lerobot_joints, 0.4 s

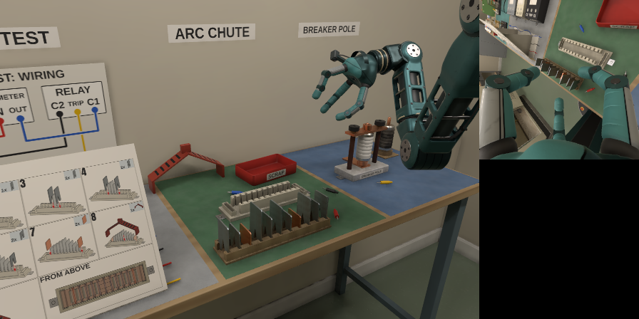R joints 53 20 124 101 -104 145, 405 -90 1150, 41 57 -71, -42 -57 -71, 72, tips 0 -44 152, 38 22 153, -38 22 153. Torso joints 747. Base. Camera 41 744 1361, 57 -73 -38, -79 -62 -1
{"j1.pos": 52.7, "j2.pos": 19.6, "j3.pos": 124.2, "j4.pos": 100.7, "j5.pos": -103.8, "j6.pos": 144.6, "grip.pos": 48, "thumb_x.pos": 0.0, "thumb_y.pos": -44.4, "thumb_z.pos": 152.4, "index_x.pos": 38.1, "index_y.pos": 22.0, "index_z.pos": 152.9, "middle_x.pos": -38.1, "middle_y.pos": 22.0, "middle_z.pos": 152.9, "t1.pos": 747.1, "forward.pos": 0.0, "left.pos": 0.0, "turn_left.pos": 0.0}

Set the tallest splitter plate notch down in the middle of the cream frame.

{"j1.pos": 52.7, "j2.pos": 20.0, "j3.pos": 124.8, "j4.pos": 100.9, "j5.pos": -103.6, "j6.pos": 145.6, "grip.pos": 49, "thumb_x.pos": 0.0, "thumb_y.pos": -44.1, "thumb_z.pos": 152.9, "index_x.pos": 38.4, "index_y.pos": 22.2, "index_z.pos": 152.9, "middle_x.pos": -38.4, "middle_y.pos": 22.2, "middle_z.pos": 152.9, "t1.pos": 704.6, "forward.pos": 0.0, "left.pos": 0.0, "turn_left.pos": 0.0}
